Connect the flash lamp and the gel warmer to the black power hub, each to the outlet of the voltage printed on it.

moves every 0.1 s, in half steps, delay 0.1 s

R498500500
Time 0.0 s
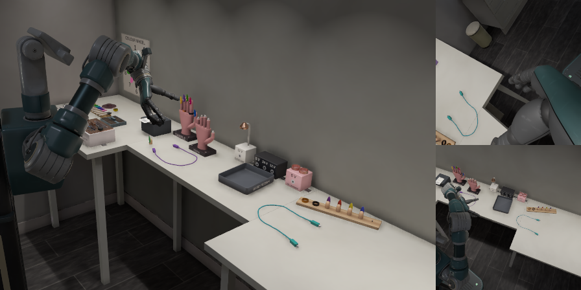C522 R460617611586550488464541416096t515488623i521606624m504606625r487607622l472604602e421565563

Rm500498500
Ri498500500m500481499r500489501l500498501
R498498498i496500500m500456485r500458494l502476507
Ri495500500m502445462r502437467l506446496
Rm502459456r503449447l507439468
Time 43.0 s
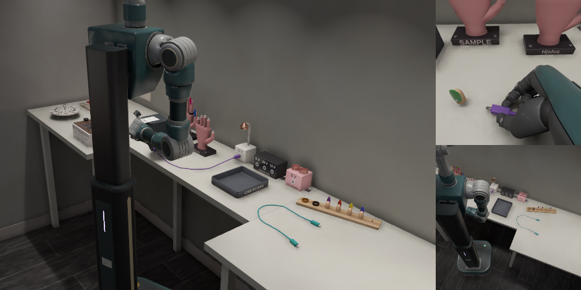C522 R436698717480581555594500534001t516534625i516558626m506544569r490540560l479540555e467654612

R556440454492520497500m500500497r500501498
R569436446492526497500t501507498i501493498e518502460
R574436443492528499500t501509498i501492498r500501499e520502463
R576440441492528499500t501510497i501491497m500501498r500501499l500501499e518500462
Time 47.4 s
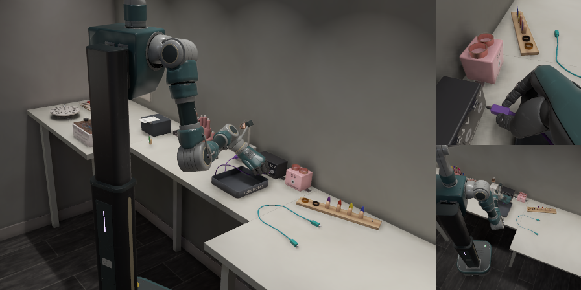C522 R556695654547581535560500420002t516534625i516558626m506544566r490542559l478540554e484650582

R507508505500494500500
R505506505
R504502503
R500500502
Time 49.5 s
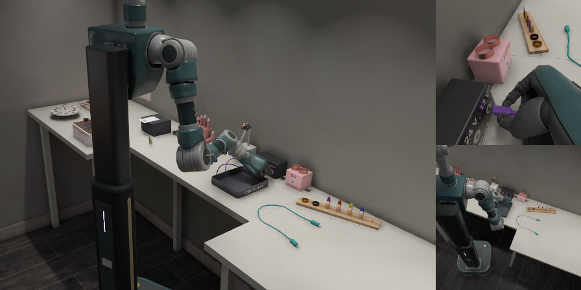C522 R558696657554573543562500421001t515534624i516557626m507545564r490542557l479541552e483650581

R498498500
R496496499
R496494497
Rt501508497i501491497
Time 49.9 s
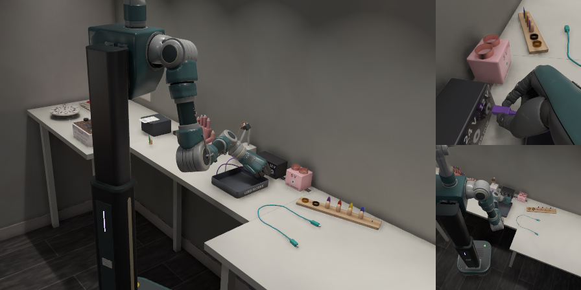C522 R558696656554573543562501421001t516535624i516558626m507545563r490543556l478542551e483650581

Rt501505498i501494498m500500501l500499501
Rm500500502r500499501
Rr500499502l500499502
Rm500500502
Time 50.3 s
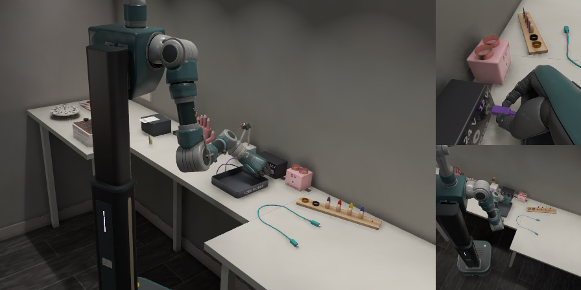C522 R558696656554573543562501421002t516534624i516558626m507544564r490543557l478541552e483650580

hold
hold
hold
R500500500
R502500502
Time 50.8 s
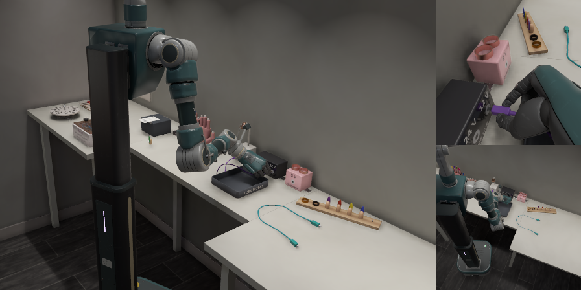C522 R558696656554573543562501421002t516534624i516558626m507544566r490542558l478541553e483650580

R503500505
R505498507
Rt501508498i501493498r500500501
Rt501509498i501492498r499500500
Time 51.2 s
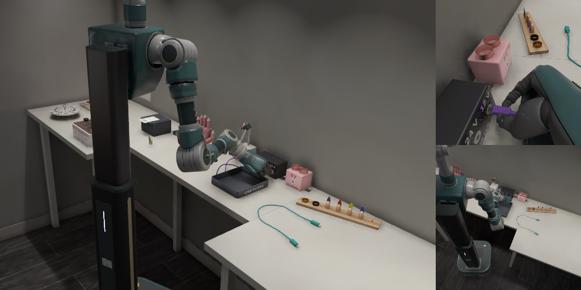C522 R558696657554573543562501421002t516534624i516558626m507544566r490542559l478541553e483650581

Ri502491497m500500499r499500499l501500499
Rt502510497i502489496m500500498r500501498
Rt502511497i502488496m500500497r500501498l500501498
R501500504498500500500t503512496i502488496
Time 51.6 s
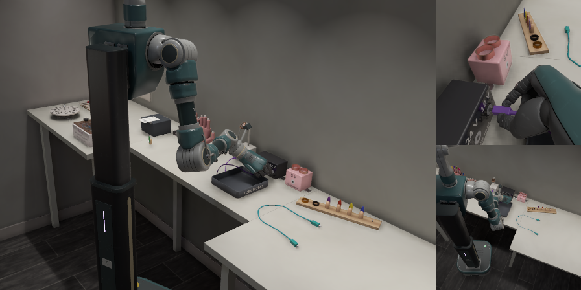C522 R558696657554573543562501421001t515535624i516558626m507545564r490543557l478541552e483650581

R501500506495500505500
R501498506493500509500r500500499
R503498507492500511500
R503500507493498507500
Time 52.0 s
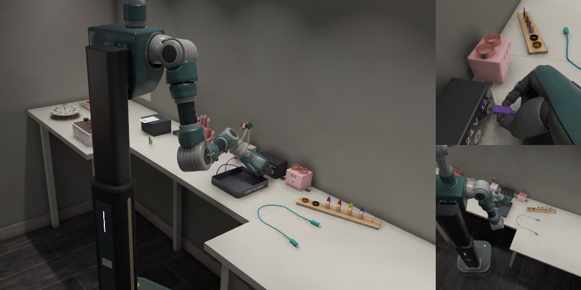C522 R558696657551577540562500421001t516535624i516558626m507545563r490543556l478542551e484650582

hold
hold
R501498504500500500500
hold
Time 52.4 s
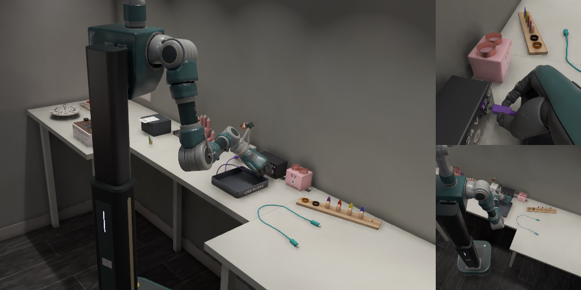C522 R558696657549579538562500422001t516535624i516558626m507545563r490543556l478542551e485650583

hold
R501500504t502514495i502484494
R503502507t503523491i504476489m500500501r500500501l501500501
Rt504528488i506471486
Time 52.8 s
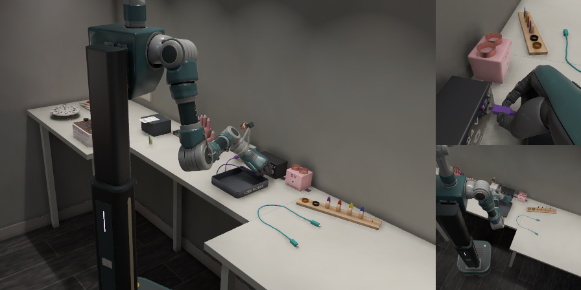C522 R558696657548579538562500421001t516535624i516558626m507545563r490543556l478542551e485650584

R505502509m500501500r500501500
R506500511500502500500l500500499
R508500513i506471486r500500499
R510500516
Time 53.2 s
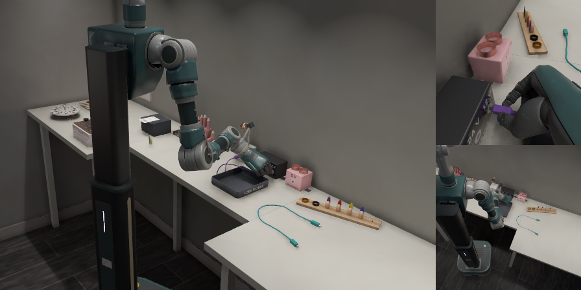C522 R559696657549579537561500421000t515536624i516558626m507545563r490543556l478542551e485651585

R510502516
R510502516502500498500
R510502516502502498500
hold
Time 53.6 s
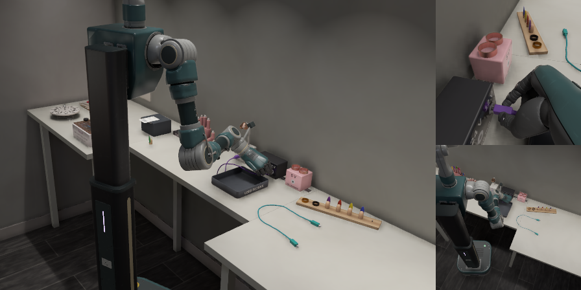C522 R559696658549579537560500420000t514537623i516558626m507545563r490543556l478542551e485651586

hold
Rt508526488m500500499
hold
hold
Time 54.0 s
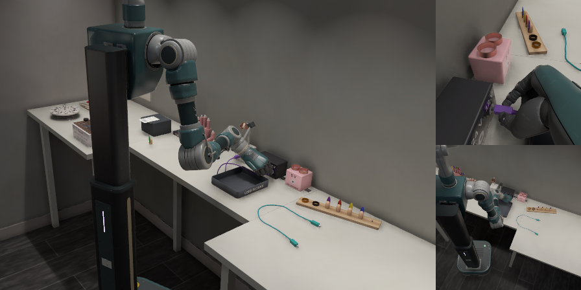C522 R559696658549579536559500420000t514537623i516558626m507545563r490543556l478542551e485651586

R509500518
Rt504526489i506469485
R509502520
R511502522
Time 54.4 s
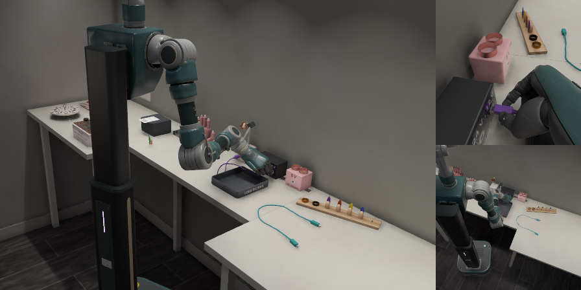C522 R559696658550579536559500419000t513538623i516559626m507545562r490543556l478542551e485651587

R511502522
R511502522
R511502522
hold
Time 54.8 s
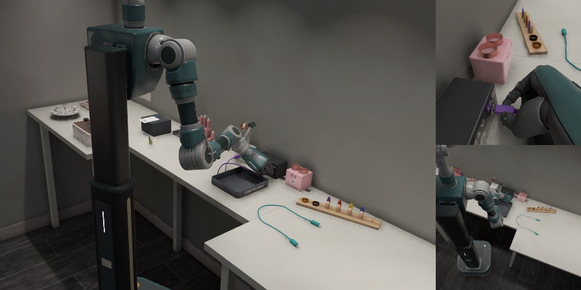C522 R560696658550579536559499419000t511539623i515559626m507545562r490543556l478542551e485651588

hold
R508502524
R506502525
hold
R508502526
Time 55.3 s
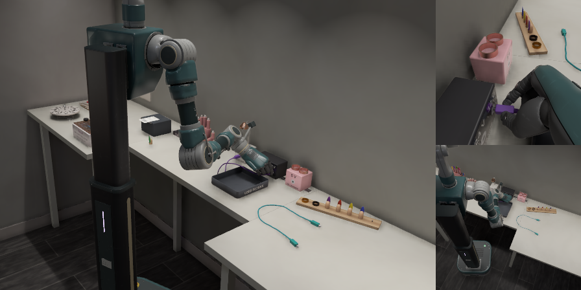C522 R560696658550579535559499419000t511539622i515560626m507545562r490543556l478542551e485651588

R508502526
hold
hold
hold
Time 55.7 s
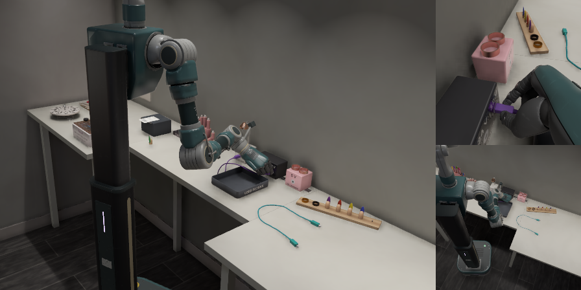C522 R560696659550579535559499419000t513539623i515560626m507545562r490543556l478542551e485651589

R504500513e511496496
R499500506
R496500499
R493500495
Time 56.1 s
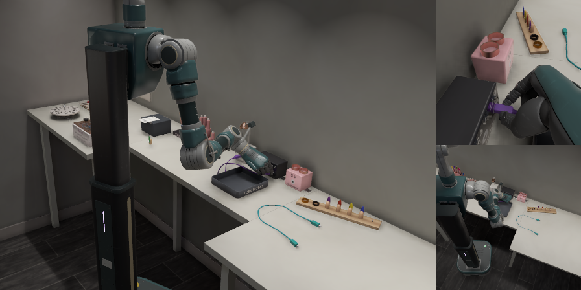C522 R560696659550579536559499419000t514538623i515560626m507545562r490543556l478542551e486651587

R493500495
Rt503527488i506469485
hold
hold
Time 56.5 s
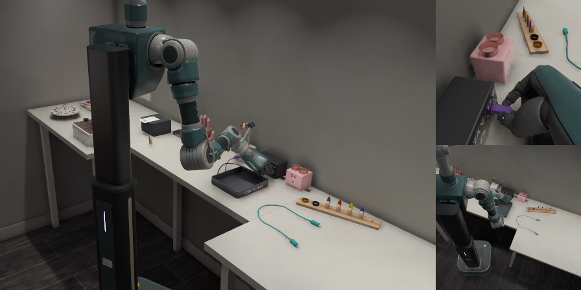C522 R559696658550578537560500420000t515537624i516558626m507545562r490543556l478542551e485651586

Rt501515495i503484494
Rt500501500i501500500
Rt500499500i500501500
R496500499t500499500i499502500
Rt499499499
